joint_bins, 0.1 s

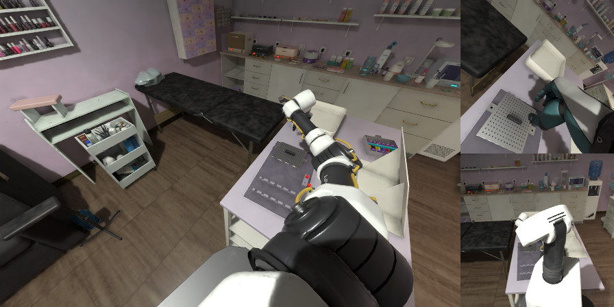R joints 18 65 61 30 -71 53, 357 -786 214, -1 0 -100, 26 -97 -1, 16, tips 15 25 125, 15 68 125, 6 43 74, -10 40 66, -22 39 60. Torso joints 448. Base. Head -40 45. Camera 52 -60 713, 54 -45 -71, -64 -77 0

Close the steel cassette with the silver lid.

127 120 117 122 141 127 43 128 128 128 128 128 128 128 128 128 128 128 128 128 128 128 128 128 128 128 128 128
